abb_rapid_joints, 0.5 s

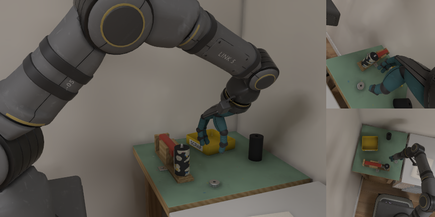R joints 26 39 40 86 14 67 -102, 478 119 105, 0 0 -100, -25 97 0, 46, tips 13 10 104, 20 68 105, 5 69 105. Torso joints 570. Base. Camera 166 -474 388, 30 91 -28, 95 -31 -2
MoveAbsJ [26.0,38.6,39.7,86.4,14.2,67.3,-102.4], vmax, fine, tool0;
g_MoveTo 45.9;
Set_thumb [12.5,10.1,104.3];
Set_index [20.5,68.3,105.3];
Set_middle [4.8,68.8,105.0];
Set_torso [570.5];
Set_base [0.0,0.0,0.0];

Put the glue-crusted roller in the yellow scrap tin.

MoveAbsJ [30.5,19.0,43.8,109.1,29.6,47.0,-88.1], vmax, fine, tool0;
g_MoveTo 45.8;
Set_thumb [12.6,10.5,104.3];
Set_index [20.4,68.5,105.3];
Set_middle [4.8,68.9,105.0];
